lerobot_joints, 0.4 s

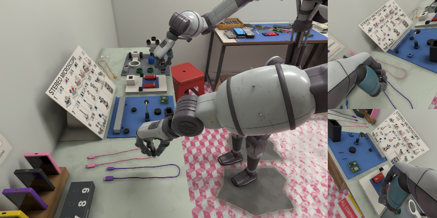R joints 29 46 -28 124 28 -89 31, 562 -261 924, -11 -17 -98, 98 12 -13, 0, tips 24 49 132, 28 67 134, 9 56 78. L joints 101 49 -117 84 98 -25 -9, 778 271 913, 0 0 -100, -78 63 0, 5, tips 21 -44 152, 33 -68 154, 9 -71 154. Torso joints 547. Base. Camera 881 694 1478, -24 -72 -65, -95 32 -1
{"right_j1.pos": 29.3, "right_j2.pos": 45.5, "right_j3.pos": -28.1, "right_j4.pos": 123.8, "right_j5.pos": 28.3, "right_j6.pos": -89.1, "right_j7.pos": 30.8, "right_grip.pos": 0, "right_thumb_x.pos": 24.3, "right_thumb_y.pos": 49.1, "right_thumb_z.pos": 132.3, "right_index_x.pos": 27.7, "right_index_y.pos": 66.8, "right_index_z.pos": 134.5, "right_middle_x.pos": 8.8, "right_middle_y.pos": 55.7, "right_middle_z.pos": 78.4, "left_j1.pos": 101.1, "left_j2.pos": 49.2, "left_j3.pos": -117.5, "left_j4.pos": 84.4, "left_j5.pos": 98.4, "left_j6.pos": -25.2, "left_j7.pos": -8.7, "left_grip.pos": 4, "left_thumb_x.pos": 21.0, "left_thumb_y.pos": -44.0, "left_thumb_z.pos": 152.1, "left_index_x.pos": 33.2, "left_index_y.pos": -68.2, "left_index_z.pos": 154.2, "left_middle_x.pos": 8.8, "left_middle_y.pos": -70.9, "left_middle_z.pos": 153.5, "t1.pos": 547.2, "forward.pos": 0.0, "left.pos": 0.0, "turn_left.pos": 0.0}

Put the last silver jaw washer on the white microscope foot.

{"right_j1.pos": 27.0, "right_j2.pos": 45.0, "right_j3.pos": -25.3, "right_j4.pos": 116.3, "right_j5.pos": 28.1, "right_j6.pos": -77.0, "right_j7.pos": 31.3, "right_grip.pos": 0, "right_thumb_x.pos": 25.0, "right_thumb_y.pos": 52.0, "right_thumb_z.pos": 130.5, "right_index_x.pos": 28.8, "right_index_y.pos": 63.6, "right_index_z.pos": 132.5, "right_middle_x.pos": 8.8, "right_middle_y.pos": 55.7, "right_middle_z.pos": 78.3, "left_j1.pos": 101.3, "left_j2.pos": 49.3, "left_j3.pos": -117.4, "left_j4.pos": 84.5, "left_j5.pos": 98.3, "left_j6.pos": -25.3, "left_j7.pos": -8.6, "left_grip.pos": 0, "left_thumb_x.pos": 21.5, "left_thumb_y.pos": -66.2, "left_thumb_z.pos": 143.2, "left_index_x.pos": 30.2, "left_index_y.pos": -54.5, "left_index_z.pos": 148.4, "left_middle_x.pos": 8.3, "left_middle_y.pos": -59.4, "left_middle_z.pos": 147.6, "t1.pos": 546.6, "forward.pos": -0.1, "left.pos": 0.0, "turn_left.pos": 0.0}
